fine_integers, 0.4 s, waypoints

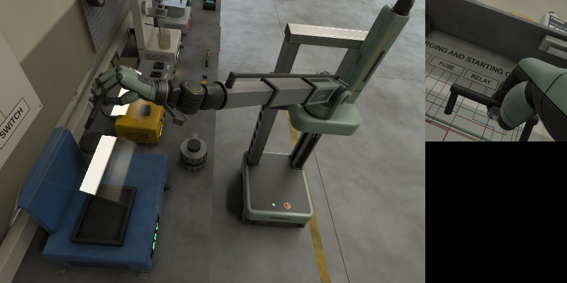R 604 -839 1500, 32 -90 -31, 0 -33 95, 0, tips 17 40 122, 21 48 125, 6 42 120, -12 47 122. Camera 1063 -581 1922, -64 4 -77, -4 100 8
60441,-83947,149969,18836,2204,3064,0,1651,3974,12167,2074,4817,12477,596,4205,12047,-1249,4694,12202

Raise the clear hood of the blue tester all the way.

60458,-87155,153051,18950,2193,3078,0,2058,7679,10066,1829,2319,11067,514,3726,11798,-1249,4689,12203
